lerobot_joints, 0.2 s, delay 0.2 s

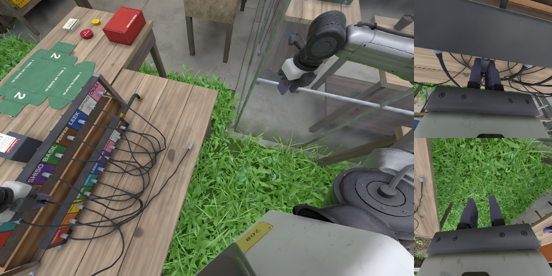R joints 60 95 -55 129 95 -92 55, 330 -450 333, 0 0 -100, -34 -94 0, 25. L joints 89 66 -103 98 88 -77 72, 505 420 217, 0 0 -100, 63 -78 0, 12. Torso joints 417. Base. Head -35 69. Camera 206 -32 740, 30 -21 -93, -57 -82 0
{"right_j1.pos": 59.7, "right_j2.pos": 94.6, "right_j3.pos": -55.3, "right_j4.pos": 128.6, "right_j5.pos": 94.6, "right_j6.pos": -92.0, "right_j7.pos": 54.9, "right_grip.pos": 27, "left_j1.pos": 89.4, "left_j2.pos": 65.8, "left_j3.pos": -102.9, "left_j4.pos": 98.1, "left_j5.pos": 87.7, "left_j6.pos": -76.7, "left_j7.pos": 71.7, "left_grip.pos": 13, "t1.pos": 416.8, "forward.pos": 0.0, "left.pos": 0.0, "turn_left.pos": 0.0, "pan.pos": -35.0, "tilt.pos": 68.8}

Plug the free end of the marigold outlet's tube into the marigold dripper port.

{"right_j1.pos": 59.7, "right_j2.pos": 94.5, "right_j3.pos": -55.3, "right_j4.pos": 128.6, "right_j5.pos": 94.6, "right_j6.pos": -92.0, "right_j7.pos": 55.0, "right_grip.pos": 27, "left_j1.pos": 90.7, "left_j2.pos": 64.2, "left_j3.pos": -104.2, "left_j4.pos": 92.7, "left_j5.pos": 89.5, "left_j6.pos": -76.4, "left_j7.pos": 67.6, "left_grip.pos": 1, "t1.pos": 416.5, "forward.pos": 0.0, "left.pos": 0.0, "turn_left.pos": 0.0, "pan.pos": -34.9, "tilt.pos": 68.8}
